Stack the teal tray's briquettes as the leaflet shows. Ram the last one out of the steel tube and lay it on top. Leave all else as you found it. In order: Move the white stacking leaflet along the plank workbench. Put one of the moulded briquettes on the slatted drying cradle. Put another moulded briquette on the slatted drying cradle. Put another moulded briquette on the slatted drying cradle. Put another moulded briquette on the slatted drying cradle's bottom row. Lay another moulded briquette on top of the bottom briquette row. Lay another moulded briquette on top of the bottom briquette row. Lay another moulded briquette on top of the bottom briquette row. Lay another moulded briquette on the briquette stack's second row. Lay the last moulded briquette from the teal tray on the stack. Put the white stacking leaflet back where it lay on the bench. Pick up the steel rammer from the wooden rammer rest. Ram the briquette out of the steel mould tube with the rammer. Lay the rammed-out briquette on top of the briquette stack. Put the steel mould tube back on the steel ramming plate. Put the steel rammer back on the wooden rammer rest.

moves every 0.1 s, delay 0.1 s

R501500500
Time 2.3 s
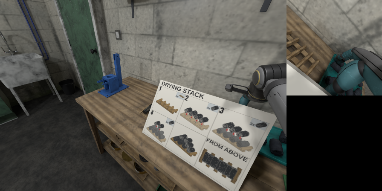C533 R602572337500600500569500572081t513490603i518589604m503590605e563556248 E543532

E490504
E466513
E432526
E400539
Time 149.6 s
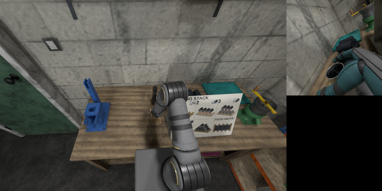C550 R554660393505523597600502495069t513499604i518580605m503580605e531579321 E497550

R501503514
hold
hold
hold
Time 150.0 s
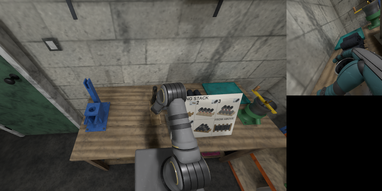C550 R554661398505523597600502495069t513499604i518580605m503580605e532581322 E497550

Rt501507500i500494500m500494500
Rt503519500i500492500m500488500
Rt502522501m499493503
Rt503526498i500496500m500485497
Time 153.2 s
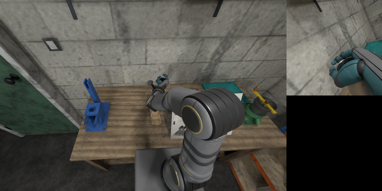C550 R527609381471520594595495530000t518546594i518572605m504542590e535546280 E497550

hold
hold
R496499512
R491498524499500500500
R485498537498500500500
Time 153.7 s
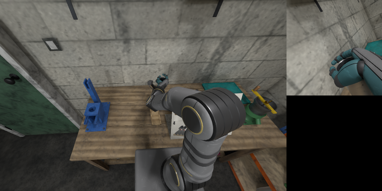C550 R526609383471520594595495530000t518546594i518572605m504542590e535547283 E497550

R483498541
R485502536498500499500
R489506527
R494509516
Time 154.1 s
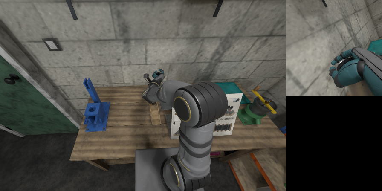C550 R521609395471522593595495530000t518546594i518572605m504542590e532550291 E497550

R498509507499500500500
R500509502
R501510500
R501511500
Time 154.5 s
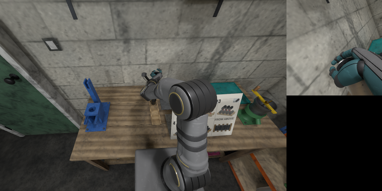C550 R520612398471522593595495530000t518546594i518572605m504542590e531552294 E497550

R501512500
R501515500
R501520500
R500524500
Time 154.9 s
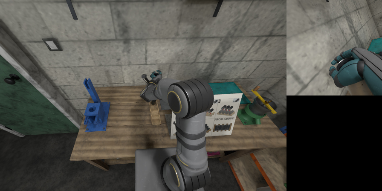C550 R520615398472523593595495530000t519546594i518572605m504542590e531553297 E497550

R500529501
R500534501i499499500
R500537502i499498500
R500536501i499497500
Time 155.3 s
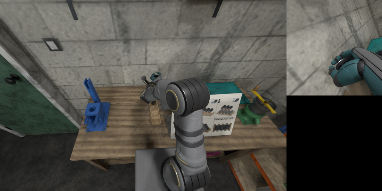C550 R520620399472524593595494530000t520546594i518572605m504541590e530555301 E497550

R500536501i499497500
R500536501
R500536501m501494495
R500535501
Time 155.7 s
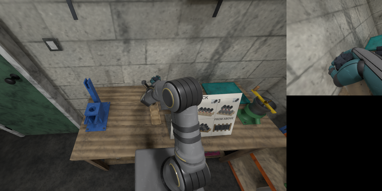C550 R520628399472525593595494531000t520546594i517570605m504541590e529559305 E497550

R500534501
R500533501
R500531501
R500528500
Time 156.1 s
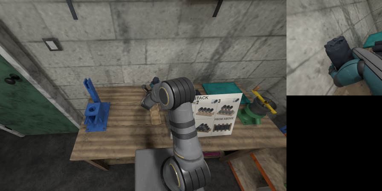C550 R520637398472524593595495530000t520546594i517570605m504541588e527564310 E497550

R500525500
R500522500
R500518500
R500513501i501502500
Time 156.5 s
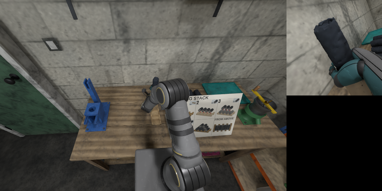C550 R520644398471524593595495530000t518546594i517569605m504541588e526569314 E497550

R500508500
Ri502504500
Ri501501500
hold
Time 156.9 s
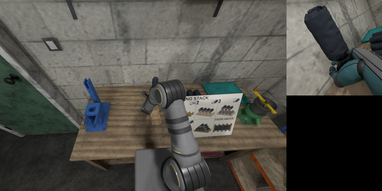C550 R520647398471523593595495530000t518545594i518572605m504541588e525571315 E497550

Ri499499500
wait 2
Rt500511493m501497498
Rt500500501i501500500m500499500
Rt500499500i501501500m500501500
Rt500500499i501503500m500501500
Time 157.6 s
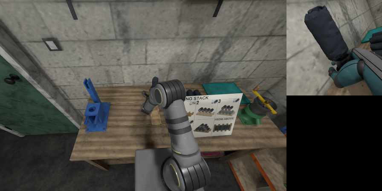C550 R520647398471523593595495530003t518541597i518571605m504541589e525571315 E497550

Rt500501498i500504500m500502500
Rt499499500i500504500m500503502
Rt497479506i500508500m499513510
R501500501t495463508i499509500m498525513
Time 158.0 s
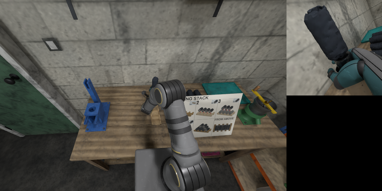C550 R520647398471523593595495530012t518537598i518577605m503546592e525571315 E497550

Rt494457505m500525512
R501499500501500501500t496477503i499504500m501520507
R503496493503500501500t498493500i500501500
R505493487505500502500t500503500i500498500
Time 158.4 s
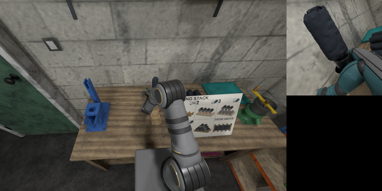C550 R520647397471522593595496530065t512501604i517585605m503573605e526570315 E497550

R507489482510500504500i500496500
R507486481514500506500i500496500m500501500
R507482482518500508500i500496500
R507479483520500509500i500496500
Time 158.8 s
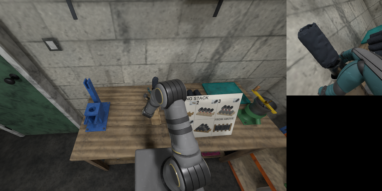C550 R522642392471508595595497530061t513504604i517580605m503574605e526570314 E497550

R506474485521500509500i500496500
R506471487521500509500i500496500
R504473491521500509500
R503479495520500508500
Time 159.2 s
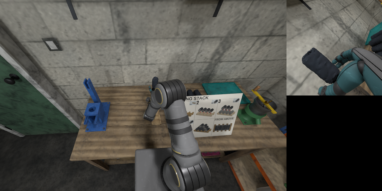C550 R524633387471483594596499529058t513504604i517575605m503574605e526570314 E497550

R501488499516500507500
R501494502513500505500e494512507
hold
hold
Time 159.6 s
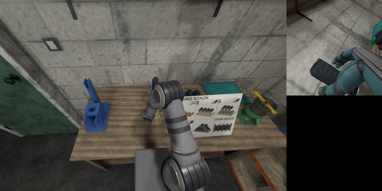C550 R524629387472467590596500529058t513504604i517575605m503574605e524573316 E497550

hold
hold
R500499503
R501498504
R501498504
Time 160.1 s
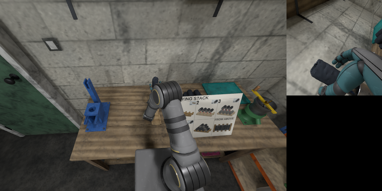C550 R524629387472466590596500529058t513504604i517575605m503574605e524574317 E497550

hold
hold
hold
Rt501508500i500494500m500494500
Rt501512501i501493500m500495501
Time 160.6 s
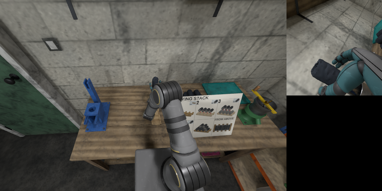C550 R524628388472466590596500529058t513504604i517575605m503574605e524574317 E497550

Rt501512500i501493500
Rt501511500i501494500m500495501
Rt501509500i500495500m500495500
Rt501507500i500495500m500494500
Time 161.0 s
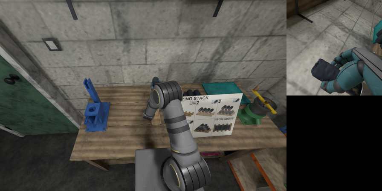C550 R524628388472466590596500529037t514517604i518566606m503568606e524574317 E497550

Rt501508500m500494500
Rt501511499i500496501
Rt501512498m499494499
Rt501512498i499496500
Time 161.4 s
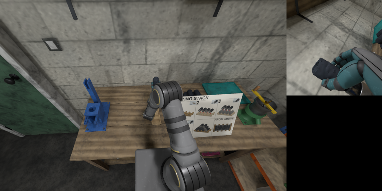C550 R524629388472466590596500529034t515520605i518566606m503565607e524574317 E497550

Rt500511499i499494500
Rt499510498
hold
hold
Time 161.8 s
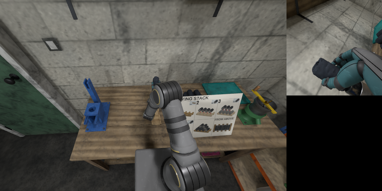C550 R524628388472466590596500529033t515520606i518566607m502565607e524574317 E497550

R502492501497501500500
R504484502494502500500
R508477503488504500500
R512477504483506499500
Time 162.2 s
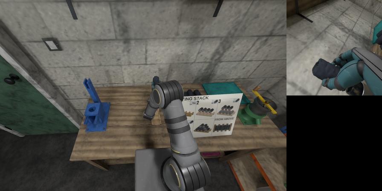C550 R525626388474469591596501528033t514520606i518565607m502565607e526569313 E497550

R517481506479507498500
R522486508477507498500
R527492511476507498500
R532497514476507499500
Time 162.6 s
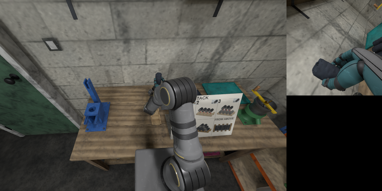C550 R530621391480491598598505520033t514520606i518565607m502565607e530558304 E497550

R533501515476507499500
R533502514476508498500
R532503513476508498500
R532504511476508498500
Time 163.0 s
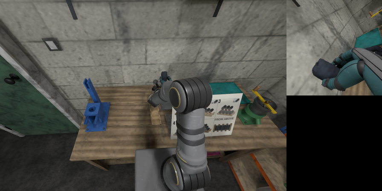C550 R541622395489517598599508510033t514520606i518565607m502565607e534554298 E497550

R532505510476507499500
R534507509476507499500
R540511509475505498500
R550515508475503498500
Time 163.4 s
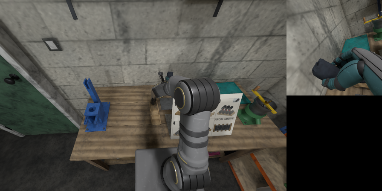C550 R552625398497543590600508499033t514520606i518565607m502565607e537553298 E497550

R558520505475500498500
R563523502476498498500
R565526499476498498500
R566527497476498498500
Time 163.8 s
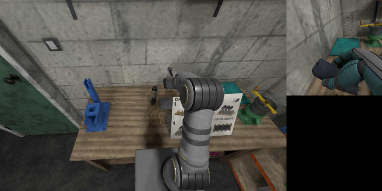C550 R570632399499566575600505497033t514520606i518565607m502565607e543555301 E497550

R565529495477498498500
R564530494477498498500
R558531494478498498500
R550532495478498498500
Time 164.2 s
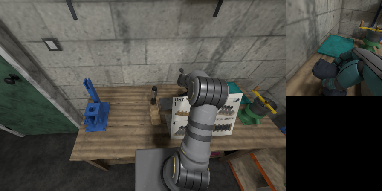C550 R591642397499583556600502497033t514520606i518565607m502565607e552561307 E497550

R536530497482498499500
R523526498487499499500
R511516499493499499500
hold
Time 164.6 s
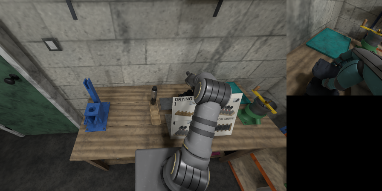C550 R602652395499592539600501499033t514520606i518565607m502565607e558568311 E497550

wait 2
R500500500
hold
R500503500500500499500
R500507499500500496500
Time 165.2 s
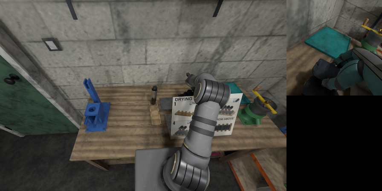C550 R603653395500593537600500499033t514520606i518565607m502565607e559568312 E497550

R500510499501500494500
R500510499501500494500
R500508499501500495500
hold
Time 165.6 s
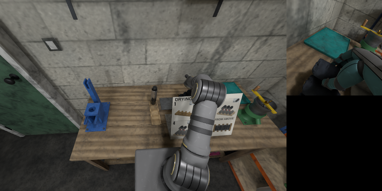C550 R603656395505592538600495499033t514520606i518565607m502565607e556570314 E497550

hold
hold
hold
Rt499503499i500496500m500496499
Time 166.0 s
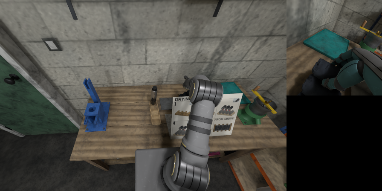C550 R603657394507592538600493499033t514520606i518565607m502565606e556570314 E497550

R500501500t500501500i500499500m500499500
Rt501500500i500501500m500501500
R500501500t501500500i500502500m500502500
Rt500499500i500503500m500503500
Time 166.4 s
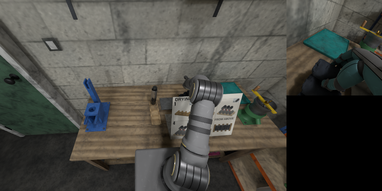C550 R603657394507592538600493499035t514518606i518566607m502565606e556570314 E497550

Rt500498499i500503499m500504500
Rt499493499i500505499m500507500
Rt499488498i500506498m500512499
Rt499486499i500509499m501517499
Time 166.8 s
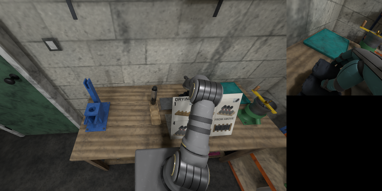C550 R603657394507592538600493499043t514514605i518570606m503568606e556570314 E497550

Rt499486500i500510499m501522498
Ri500507500m501510499
Ri500503500m501500500
Rt500499500m500493501
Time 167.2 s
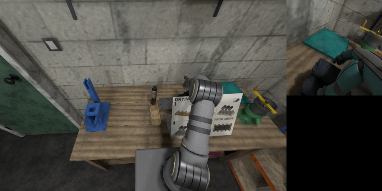C550 R603658394507592538600493499073t513499605i518580605m504588604e556570314 E497550

Rm500493501
R500498500
R498487499501500500500
R493474498
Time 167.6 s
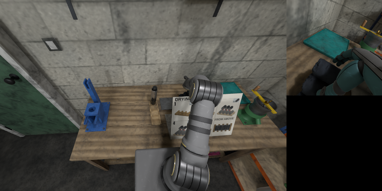C550 R603657394507592538600493499069t513499605i518580605m504580605e556570314 E497550

R481461495503499501500
R467456492504498502500
R451461489505498502500
R440470486505498502500
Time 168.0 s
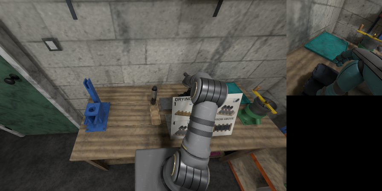C550 R596646393505591542600494500069t513499605i518580605m504580606e552561306 E497550

R433479485504498502500
R431483484504498502500
R430486484504498502500
R430486484504498502500
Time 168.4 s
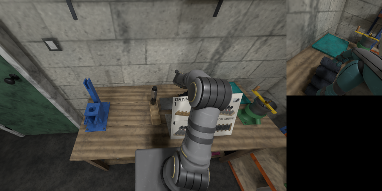C550 R575638389503588547600496502069t513499605i518580605m504580606e544554299 E497550

R429487484504498502500
R429486484504498502500
R429487484504498502500
R430488484504498502500
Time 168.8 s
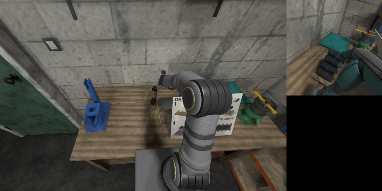C550 R552634384500586551600498504069t513499605i518580605m504580606e538550293 E497550

R432493486505498502500
R437500489505498502500
R451510494
R467518499503499501500
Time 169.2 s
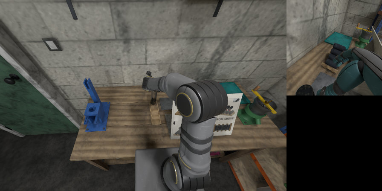C550 R531632380497583556600499506069t513499605i518580605m504580606e534551292 E497550

R483516502
R493510502501499501500
hold
hold
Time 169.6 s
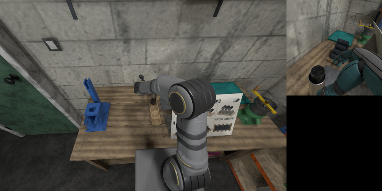C550 R524636380496582557600500507069t513499605i518580605m504580606e532552295 E497550

hold
R501509507
R501518513
R501525518
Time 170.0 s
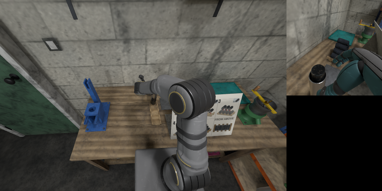C550 R524637381496582557600500507069t513499605i518580605m504580606e531554298 E497550

R502525518
R502522516
R501518513
R501512508
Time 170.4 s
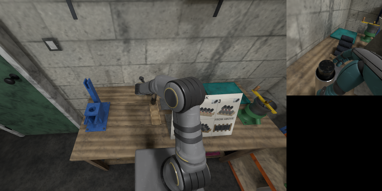C550 R525645386496582557600500507069t513499605i518580605m504580606e530559304 E497550

R501506504
hold
hold
Rt501505500i500494500m500494500
